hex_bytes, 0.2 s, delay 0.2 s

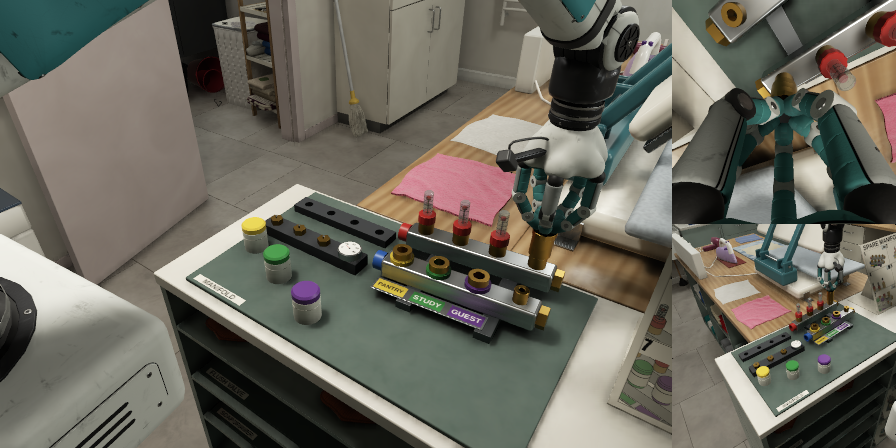R 287 402 584, 0 100 0, 49 0 87, 8, tips 0 -12 145, 11 -4 145, 7 10 145, -7 10 145, -11 -4 145. Base. Camera 538, -2 56 83, 100 3 0

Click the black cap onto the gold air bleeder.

803805804800800800F3480074B8689027A78A888E8E88A97658DC8A96FD7B28A9800800800
